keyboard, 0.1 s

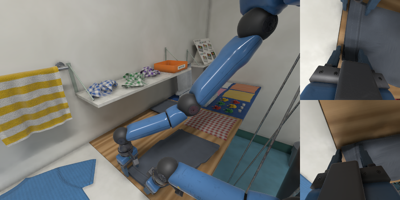R -136 608 513, 6 100 6, 67 -9 74, 56. L -32 605 422, -30 88 37, 67 -9 74, 56. Base. Camera 1408, -3 41 91, 100 6 0

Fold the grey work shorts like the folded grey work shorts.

R> f1 L> f1
